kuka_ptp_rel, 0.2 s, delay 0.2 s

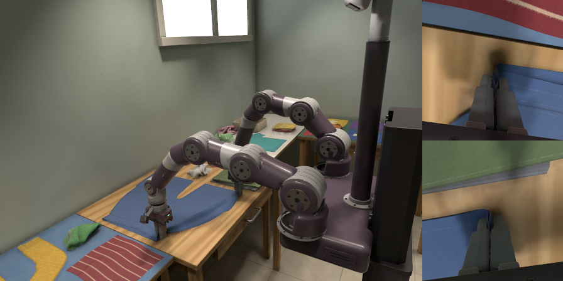R joints 4 43 25 89 1 21 -95, 474 -214 794, 3 0 -100, -100 -1 -3, 6. L joints 3 71 -3 68 1 42 -93, 591 212 795, 4 0 -100, 100 0 4, 7. Torso joints 688. Base. Camera -117 852 1485, 54 -78 -32, -83 -55 -7

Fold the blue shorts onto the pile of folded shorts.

R: PTP_REL {A1 0.02, A2 -0.04, A3 0.03, A4 0.06, A5 -0.02, A6 -0.02, A7 0.03}
R: GRIP(0.0)
L: GRIP(5.5)
